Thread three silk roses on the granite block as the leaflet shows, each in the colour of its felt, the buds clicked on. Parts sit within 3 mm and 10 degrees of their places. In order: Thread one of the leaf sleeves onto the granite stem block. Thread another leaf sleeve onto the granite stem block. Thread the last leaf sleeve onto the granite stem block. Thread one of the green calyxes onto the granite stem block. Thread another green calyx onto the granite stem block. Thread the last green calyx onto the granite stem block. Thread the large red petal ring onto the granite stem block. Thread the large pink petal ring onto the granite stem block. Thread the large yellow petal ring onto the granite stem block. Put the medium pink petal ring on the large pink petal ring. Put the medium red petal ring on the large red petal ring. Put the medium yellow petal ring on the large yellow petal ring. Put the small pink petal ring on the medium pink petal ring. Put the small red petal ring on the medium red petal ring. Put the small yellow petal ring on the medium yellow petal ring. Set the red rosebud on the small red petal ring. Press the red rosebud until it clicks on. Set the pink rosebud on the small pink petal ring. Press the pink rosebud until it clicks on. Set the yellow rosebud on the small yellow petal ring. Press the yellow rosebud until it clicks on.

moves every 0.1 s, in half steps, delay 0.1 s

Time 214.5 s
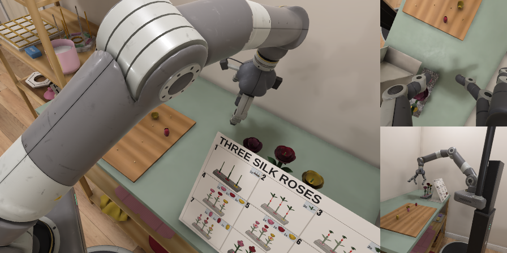C548 R537638396480598507526499596056t500459676i530623658m500539678r470624657e489542319

R427530556e489500519
R425530555
R424530554
R422530550
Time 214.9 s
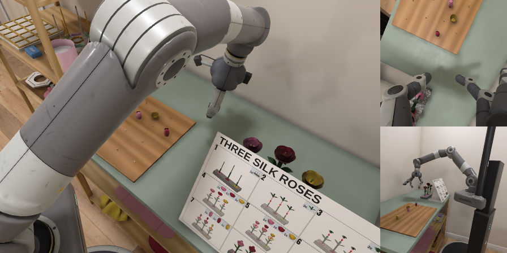C548 R521644409480598507526499596056t500459676i530625657m500539678r470624657e486542325

R420532545
R420532543
R419534541
R418534539
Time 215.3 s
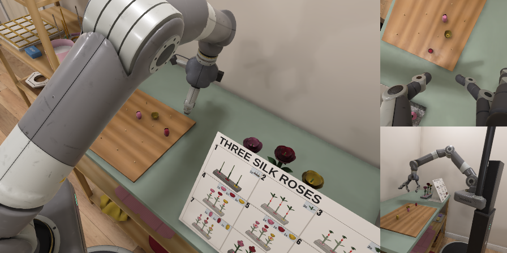C548 R503652419481598507526499596057t500459676i530625657m500539678r470624657e482542332

R418536536
R418538533
R420540527
R428540521
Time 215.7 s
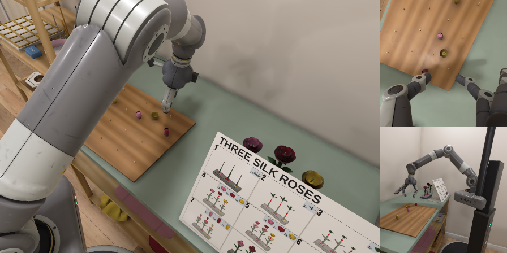C548 R485660427481598507526499596057t500459676i530625657m500539678r470624657e478543339

R449536515
R468530507
R485518503
hold
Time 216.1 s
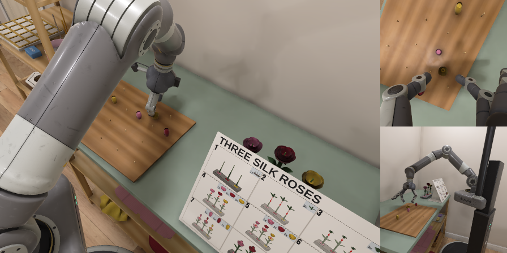C548 R472668431481598507526498597057t500459676i530625657m500539678r470624657e475545344

hold
hold
R500520500t500505500m500495500
R500538500
